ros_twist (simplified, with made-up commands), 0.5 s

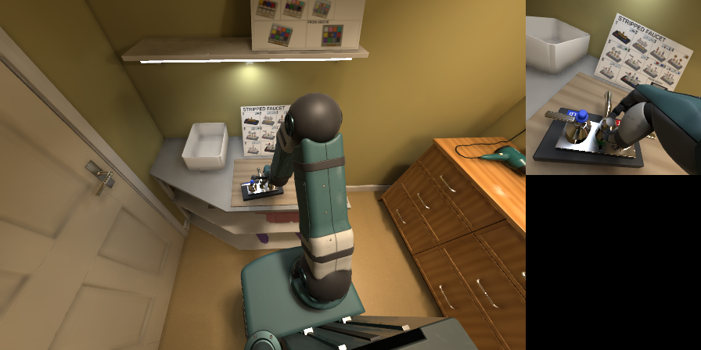R 534 48 105, 12 29 -95, 94 -35 1, 11, tips 12 28 124, 16 64 125, 7 44 67. Base. Head -12 52. Camera 14 157 821, 61 -13 -78, -21 -98 0

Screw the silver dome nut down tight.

twist: {linear: {x: -0.001, y: -0.002, z: 0.000}, angular: {x: 0.24, y: -0.10, z: -0.25}}
gripper: {position: 0.000}
thumb: {thumb_x: -0.011, thumb_y: -0.021, thumb_z: 0.005}
index: {index_x: -0.003, index_y: 0.023, index_z: 0.006}
middle: {middle_x: 0.000, middle_y: 0.000, middle_z: -0.005}
cmd_vel: {linear: {x: 0.000, y: 0.000}, angular: {z: 0.000}}
head: {pan: 0.00, tilt: 0.00}
